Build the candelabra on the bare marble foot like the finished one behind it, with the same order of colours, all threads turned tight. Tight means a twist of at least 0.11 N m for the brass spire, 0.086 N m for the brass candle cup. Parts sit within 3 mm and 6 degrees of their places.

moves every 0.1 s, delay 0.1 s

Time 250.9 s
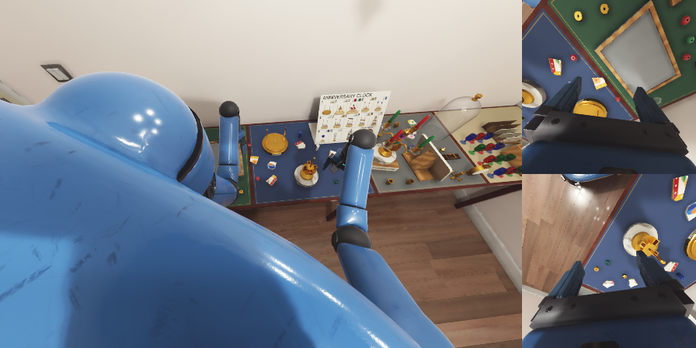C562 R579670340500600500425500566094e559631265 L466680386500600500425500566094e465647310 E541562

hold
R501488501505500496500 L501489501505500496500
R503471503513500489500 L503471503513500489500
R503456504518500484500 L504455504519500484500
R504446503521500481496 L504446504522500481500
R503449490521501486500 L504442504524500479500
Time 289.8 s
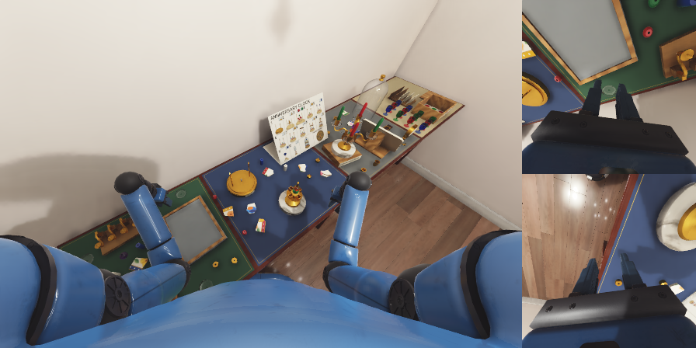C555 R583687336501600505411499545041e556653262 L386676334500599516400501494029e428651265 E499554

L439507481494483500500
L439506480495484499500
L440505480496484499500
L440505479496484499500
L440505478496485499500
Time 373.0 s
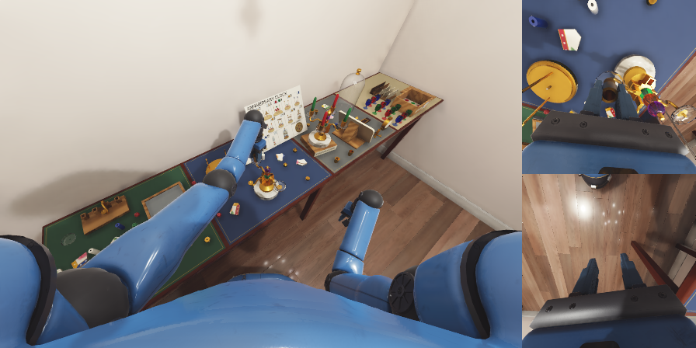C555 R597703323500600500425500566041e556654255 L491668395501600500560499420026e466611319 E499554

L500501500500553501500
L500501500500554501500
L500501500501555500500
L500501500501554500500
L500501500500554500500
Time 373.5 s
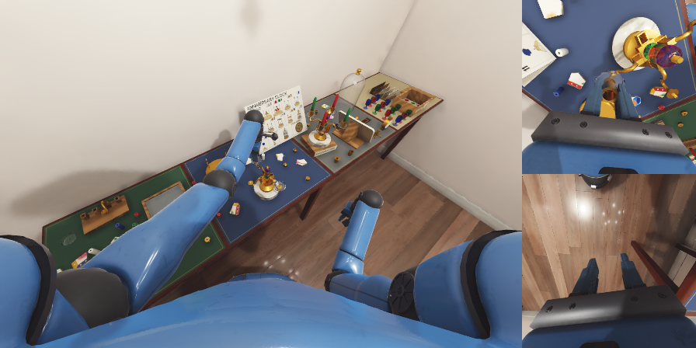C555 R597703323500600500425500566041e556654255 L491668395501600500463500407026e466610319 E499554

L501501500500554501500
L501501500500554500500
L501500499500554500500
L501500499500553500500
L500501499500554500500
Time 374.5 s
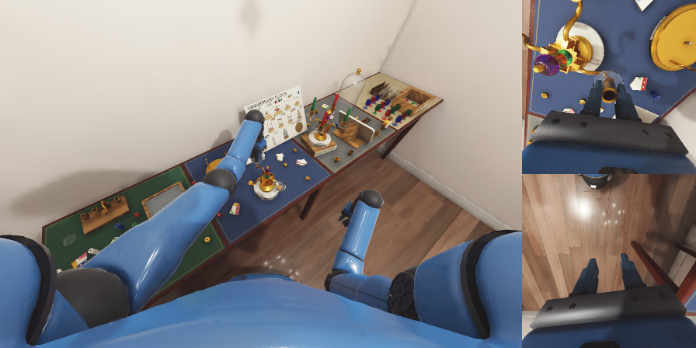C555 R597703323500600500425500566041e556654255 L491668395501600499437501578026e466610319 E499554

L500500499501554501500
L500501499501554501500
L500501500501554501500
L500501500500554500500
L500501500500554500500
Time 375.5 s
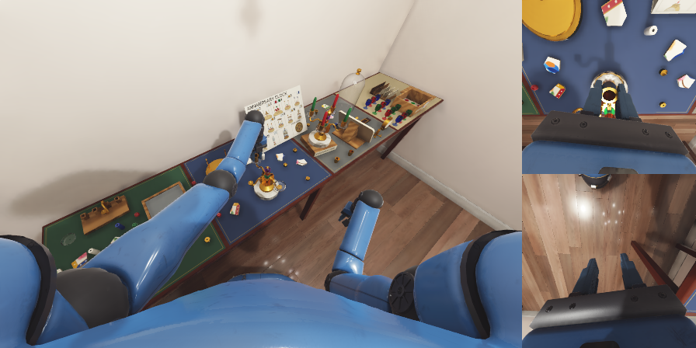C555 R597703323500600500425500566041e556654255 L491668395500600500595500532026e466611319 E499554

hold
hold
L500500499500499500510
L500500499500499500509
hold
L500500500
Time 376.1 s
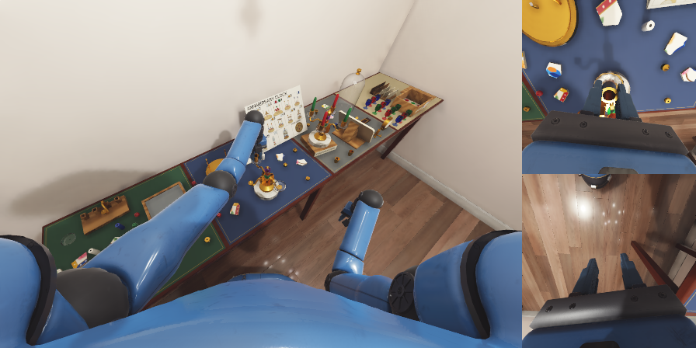C555 R597703323500600500425500566041e556654255 L491668394500600500595500531036e466611318 E499554

L500500500500497500500
L500499500500477500500
L500499500500456500500
L500500500500448500500
L500500500500447500500
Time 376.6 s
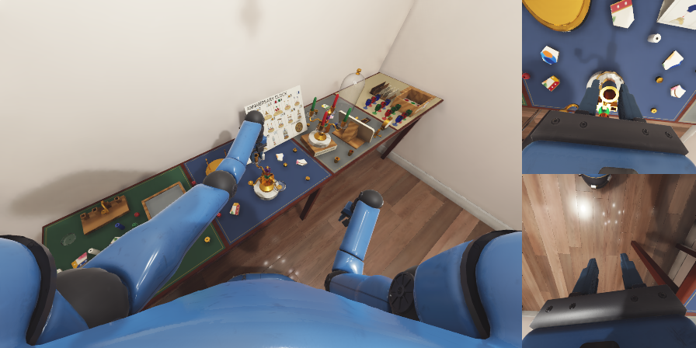C555 R597703323500600500425500566041e556654255 L491668394500600500572500570035e466611318 E499554

L500500500499447500500
L500499500499446500500
L499499500500446501500
L499499500500447501500
L500500500500446500500
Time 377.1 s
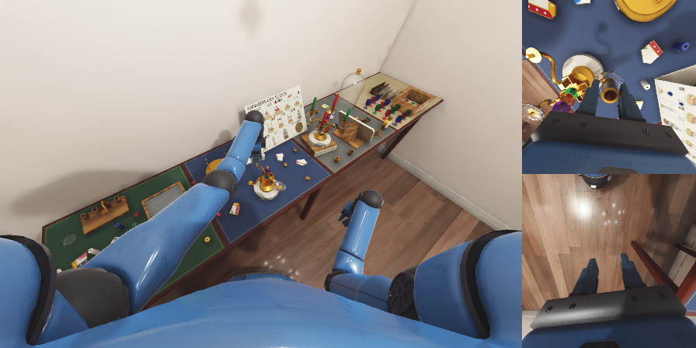C555 R597703323500600500425500566041e556654255 L491668394500600500477500597035e466610319 E499554

L500499500500446500500
L500499500500446500500
L500500500500447500500
L500500500500446500500
L500500500500446500500
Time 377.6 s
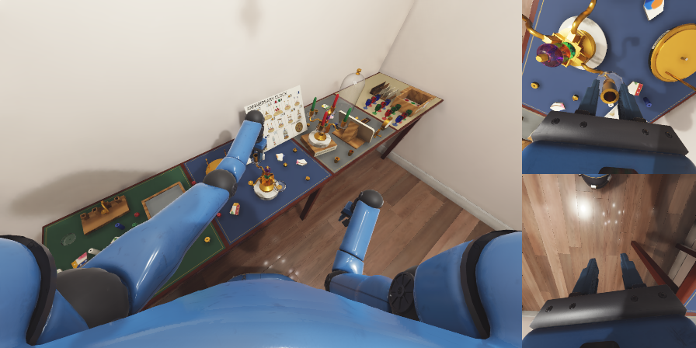C555 R597703323500600500425500566041e556654255 L491669395500600499405500530035e466610319 E499554

L500499500500446500500
L500499500500446500500
L500500500500447501500
L500500500500447501500
L500499500500446500500
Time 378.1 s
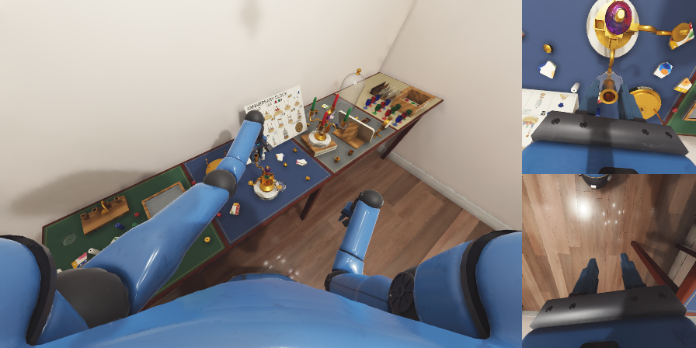C555 R597703323500600500425500566041e556654255 L491669395500600499426499433035e467610319 E499554

L500500500500446500500
L500500500500447500500
L500500500501446500500
L500500499500446500500
L500499499500450500500
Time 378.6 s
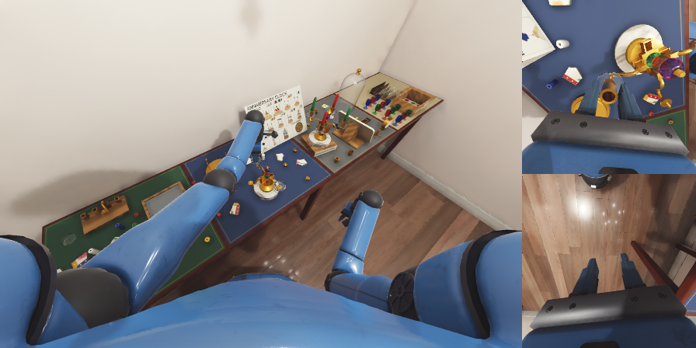C555 R597703323500600500425500566041e556654255 L491669395500600500520500402035e466610319 E499554

L500499500500469500500
L500500500500490500500
hold
L500499500500500500487
hold
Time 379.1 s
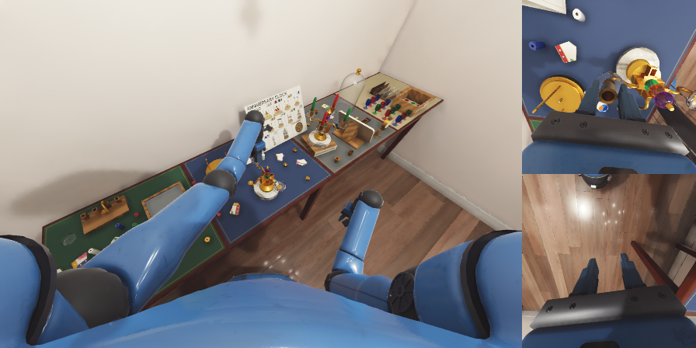C555 R597703323500600500425500566041e556654255 L491668395500600500555499417035e466610319 E499554

hold
hold
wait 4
L500500499
L500500498
hold
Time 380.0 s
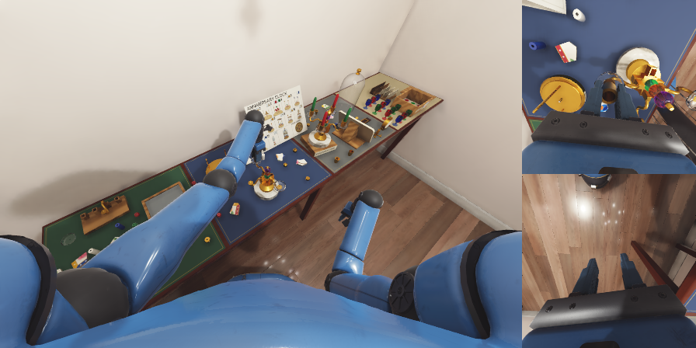C555 R597703323500600500425500566041e556654255 L491668395500600500555500417026e466610319 E499554

hold
L500501499500523500500
L500501499500547500500
L500501499500554500500
L500501499500553500500
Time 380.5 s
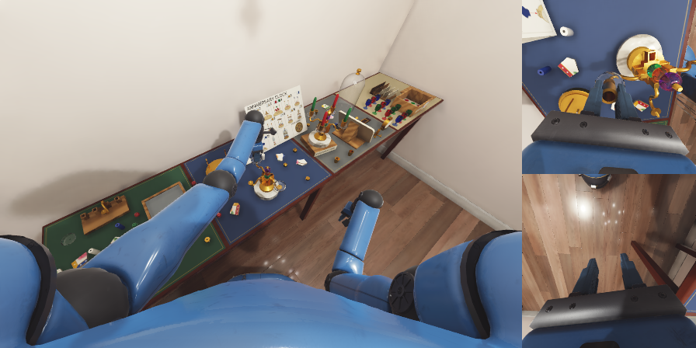C555 R597703323500600500425500566041e556654255 L491668395500600500502500400026e466611319 E499554

L500501499500553500500
L500501499500554501500
L500501499500554501500
L500501499500554500500
L500501499499554500500
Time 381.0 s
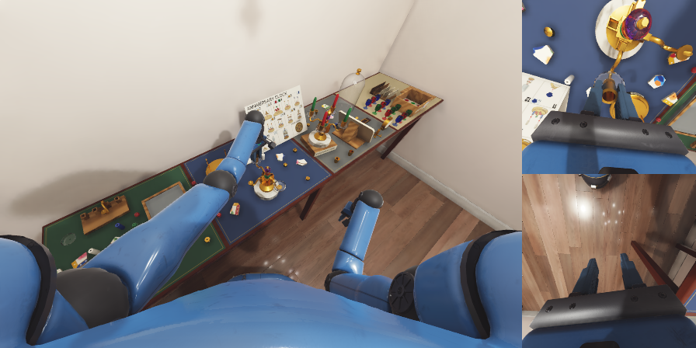C555 R597703323500600500425500566041e556654255 L491668395500600500415500447026e466611318 E499554

L500501499499554500500
L500500499500554500500
L500500499500554500500
L500501499500554500500
L500501499500553500500
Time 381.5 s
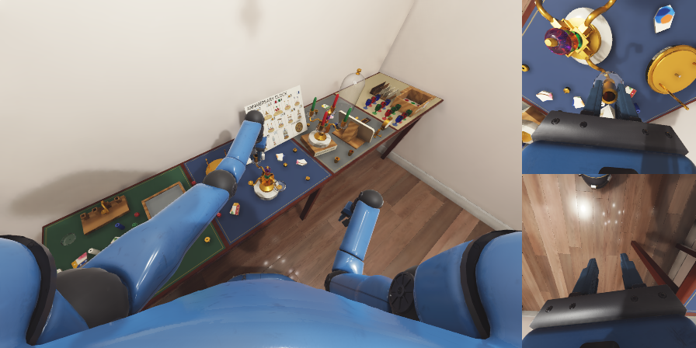C555 R597703323500600500425500566041e556654255 L491668395500600500411501546026e466611319 E499554

L500501499500553500500
L500501500500554500500
L500501500500554500500
L500501499501554500500
L501500499501554500500
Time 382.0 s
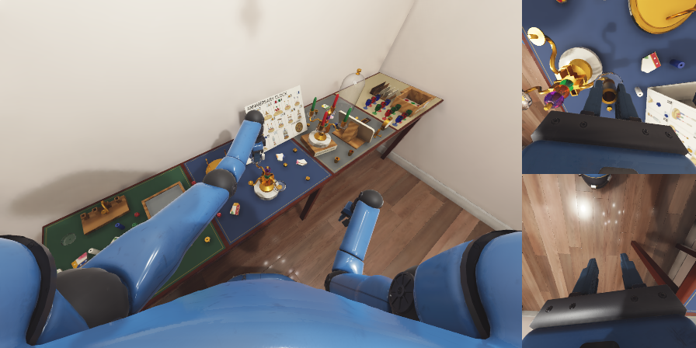C555 R597703323500600500425500566041e556654255 L491668395500600500495500600026e466611319 E499554

L501501499500554500500
L501501499500554500500
L500501499500554500500
L500501499500554500500
L500501499500554500500
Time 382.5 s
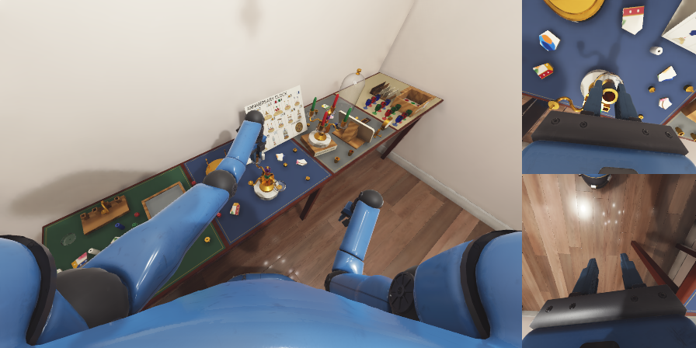C555 R597703323500600500425500566041e556654255 L491668395500600500583500555026e466611319 E499554

L500501499500553500500
L500501499500550500500
L500501499500531500500
L500501499500510501500
hold
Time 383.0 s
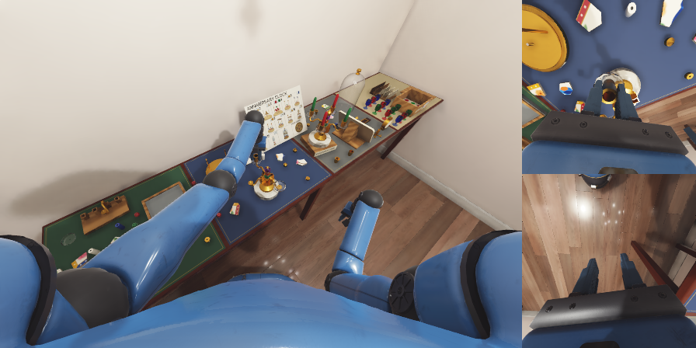C555 R597703323500600500425500566041e556654255 L491668395500600500599500490026e466611319 E499554

hold
L500501499500500500510
L500501499500500500509
hold
hold
hold
